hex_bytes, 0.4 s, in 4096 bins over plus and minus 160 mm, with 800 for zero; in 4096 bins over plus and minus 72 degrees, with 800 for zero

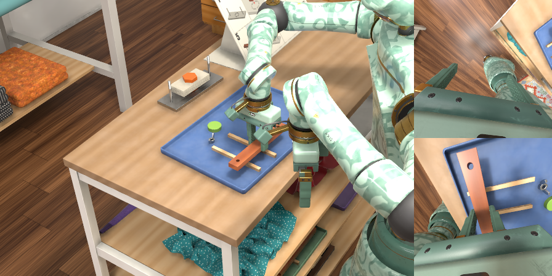R 68 1039 1314, 0 100 -1, -77 0 64, 29. L 141 879 980, 0 100 0, 8 0 100, 110. Base. Camera 1098, -4 61 79, 100 6 0

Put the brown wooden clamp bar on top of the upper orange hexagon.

8048047C3800800800D69800800800800800800000800800800
